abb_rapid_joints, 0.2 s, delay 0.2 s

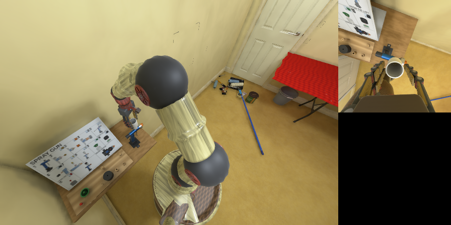R joints 8 -9 43 99 0 47 -26, 487 -61 257, 0 0 -100, 30 -95 0, 62. Torso joints 272. Base. Camera 22 133 955, 37 -47 -80, -78 -62 0
MoveAbsJ [7.9,-8.8,42.6,99.0,0.3,46.8,-25.7], vmax, fine, tool0;
g_MoveTo 62.1;
Set_torso [271.6];
Set_base [0.0,0.0,0.0];

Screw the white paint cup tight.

MoveAbsJ [7.9,-8.3,42.1,99.0,0.3,47.2,-77.3], vmax, fine, tool0;
